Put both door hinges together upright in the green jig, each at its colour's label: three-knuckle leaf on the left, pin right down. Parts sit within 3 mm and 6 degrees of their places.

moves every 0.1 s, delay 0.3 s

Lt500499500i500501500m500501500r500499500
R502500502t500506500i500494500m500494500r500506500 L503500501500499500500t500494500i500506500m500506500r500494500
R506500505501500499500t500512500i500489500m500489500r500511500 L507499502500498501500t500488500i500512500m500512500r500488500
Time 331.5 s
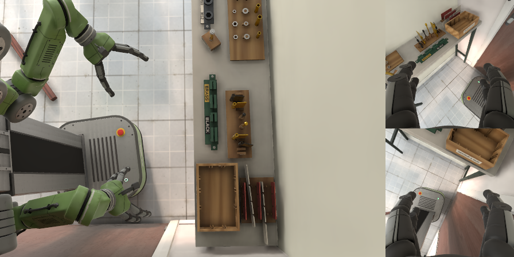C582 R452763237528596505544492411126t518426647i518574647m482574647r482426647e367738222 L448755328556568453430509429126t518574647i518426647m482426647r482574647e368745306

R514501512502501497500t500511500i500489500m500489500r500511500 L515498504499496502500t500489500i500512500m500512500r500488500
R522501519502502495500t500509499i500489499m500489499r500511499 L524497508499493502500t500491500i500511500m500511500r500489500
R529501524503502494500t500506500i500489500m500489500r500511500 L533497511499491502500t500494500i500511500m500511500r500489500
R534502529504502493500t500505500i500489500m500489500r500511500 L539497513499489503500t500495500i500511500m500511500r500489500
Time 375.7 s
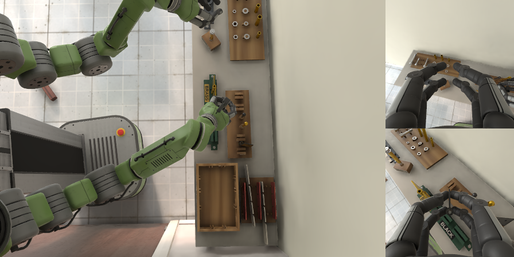C582 R525783307538577551580499440000t518494646i518507646m482510646r482489646e433755243 L515734369571569515521501402011t518513646i518486647m482486646r482514646e423750341

R492499490500480500500
R493500490500480500500
R493501491500481500500
R494508494500482500500
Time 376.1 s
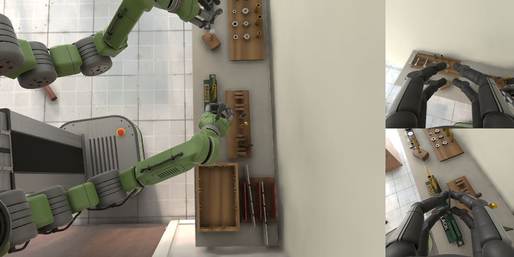C582 R521784303522577559594499466000t518494646i518507646m482510646r482489646e437753240 L515734369571569515521501402011t518513646i518486647m482486646r482514646e423750341

R496516495500483500500
R498521497500488500500
R499521498500495500500
R499516499
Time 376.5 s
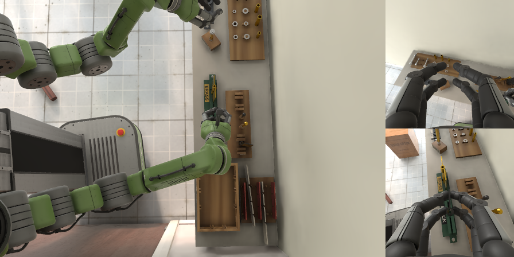C582 R518786300505577563600499493000t518494646i518507646m482510646r482489646e442751239 L515734369571569515521501402011t518513646i518486647m482486646r482514646e423750341

R499509499500500500500
R499503499
R499500499
hold
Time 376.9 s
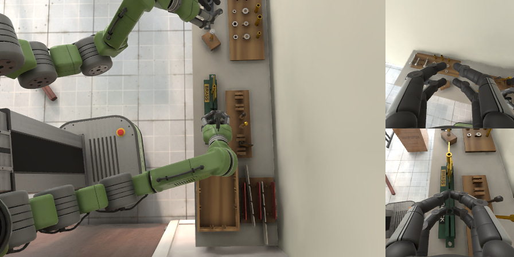C582 R518794299500577564600499501000t518494646i518507646m482510646r482489646e443751239 L515734369571569515521501402011t518513646i518486647m482486646r482514646e423750341

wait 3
Ri500474484
hold
hold
R499500500
R498501500
R498501500
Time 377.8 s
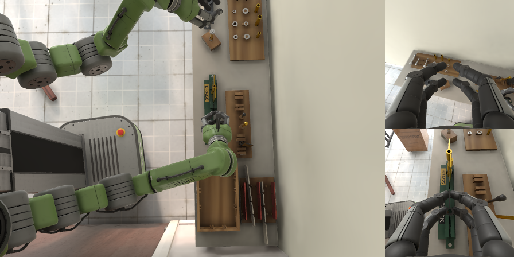C582 R518795299500577564600499501000t518494646i518507646m482510646r482489646e443751239 L515734369571569515521501402011t518513646i518486647m482486646r482514646e423750341

R499501499
R499502499
R499504499
R499503499
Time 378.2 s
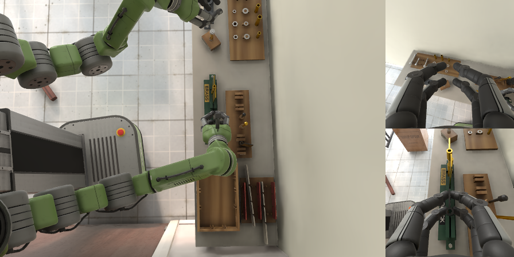C582 R518796300500577564600499501000t518494646i518507646m482510646r482489646e443751239 L515734369571569515521501402011t518513646i518486647m482486646r482514646e423750341

R499501499
hold
hold
hold
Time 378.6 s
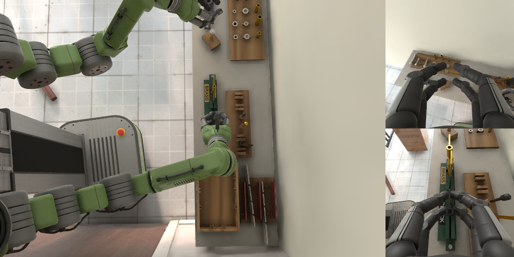C582 R518797299500577564600499501000t518494646i518506646m482510646r482489646e443752239 L515734369571569515521501402011t518513646i518486647m482486646r482514646e423750341

R499501500
R499504500
R499505499
R499505499
R499504500
hold
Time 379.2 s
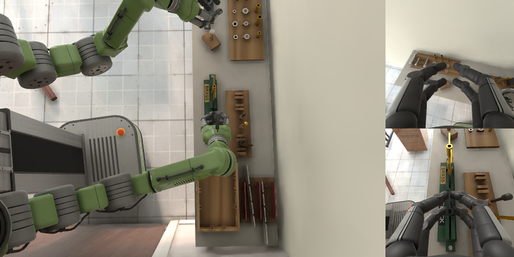C582 R518799300500577564600499501000t518494646i518506646m482510646r482489646e443752239 L515734369571569515521501402011t518513646i518486647m482486646r482514646e423750341

hold
hold
hold
hold
